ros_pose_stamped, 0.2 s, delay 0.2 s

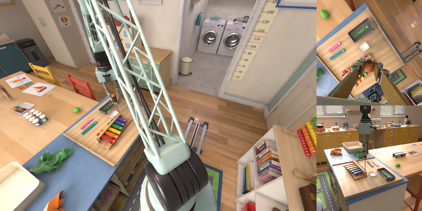R 660 -387 1016, 0 0 -100, -70 -71 0, 31. Camera 17 136 1648, 32 -65 -69, -90 -44 0
pose: {position: {x: 0.6598, y: -0.3875, z: 1.0159}, orientation: {x: -0.925, y: 0.381, z: 0.002, w: 0.001}}
gripper: {position: 0.0311}

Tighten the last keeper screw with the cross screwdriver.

pose: {position: {x: 0.6572, y: -0.3887, z: 1.0078}, orientation: {x: -0.924, y: 0.382, z: 0.001, w: 0.000}}
gripper: {position: 0.0002}
